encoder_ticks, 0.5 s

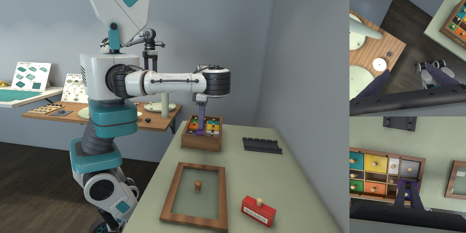R joints 95 46 -93 112 94 -89 106, 418 -185 106, 0 0 -100, -64 -77 0, 15. L joints 141 66 -114 113 -63 104 -134, 359 320 276, 0 0 -100, 0 -100 0, 128. Torso joints 324. Camera -147 -982 480, 44 84 -32, 89 -46 2
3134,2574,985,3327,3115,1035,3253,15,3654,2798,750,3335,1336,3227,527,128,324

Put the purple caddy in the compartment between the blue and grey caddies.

3135,2573,964,3327,3108,1054,3254,0,3654,2797,751,3334,1336,3228,527,128,323
